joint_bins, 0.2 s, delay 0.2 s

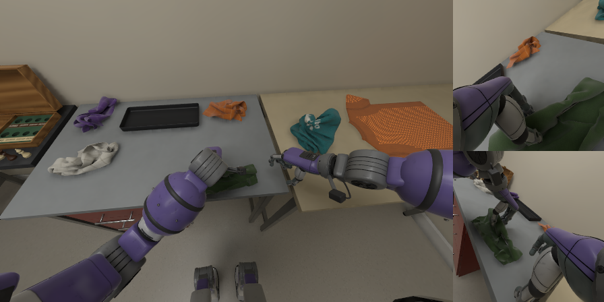R joints 63 85 -80 130 40 -17 35, 358 -205 886, 7 22 -97, 80 57 19, 44, tips 15 5 123, 15 84 119, 6 44 75, -10 40 66. L joints 36 12 -47 115 -9 -91 47, 420 5 840, 0 0 -100, -100 0 0, 25, tips 16 -11 125, 22 -50 126, 3 -50 127, -13 -48 122. Torso joints 465. Base. Head -5 55. Camera 142 -6 1342, 57 -5 -82, -9 -100 0

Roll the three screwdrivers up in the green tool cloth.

108 116 145 123 94 118 177 81 128 128 129 128 127 128 128 128 127 128 128 128 128 128 128 126 128 130 128 26 128 128 128 128 128 128 128 128 128 128 128 128 128 128 128 128 128 128
